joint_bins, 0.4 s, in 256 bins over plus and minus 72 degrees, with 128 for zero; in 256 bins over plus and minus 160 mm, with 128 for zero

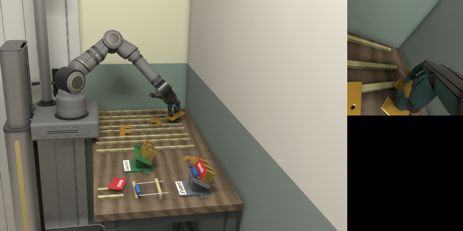R joints -37 51 -42 101 -75 -51 71, 549 130 885, 3 13 -99, 75 66 11, 10, tips 14 23 91, 15 54 92, 6 38 53. Torso joints 591. Base. Camera 157 -1789 1626, 19 92 -36, 98 -19 3

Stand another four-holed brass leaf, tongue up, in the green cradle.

128 121 122 145 151 134 113 0 128 128 128 128 128 128 128 128 128 128 128 128 128
